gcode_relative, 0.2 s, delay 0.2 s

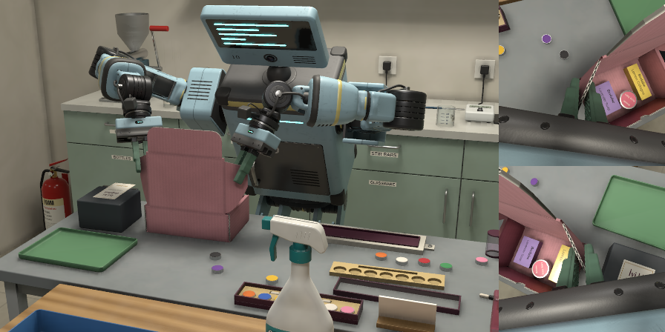R 605 -194 1039, 49 32 -81, 55 -83 0, 10. L 601 48 1036, 50 -31 -81, -54 -84 -1, 10. Base. Camera 1910 566 1514, -89 -33 -31, -34 94 -1

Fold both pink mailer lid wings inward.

T1 G91 G1 X-2.1 Y3.5 Z-0.1 A0.4 B-0.1 C-7.5 S8.2
T2 G91 G1 X-2.8 Y-3.6 Z-0.1 A0.2 B-0.1 C7.3 S9.3
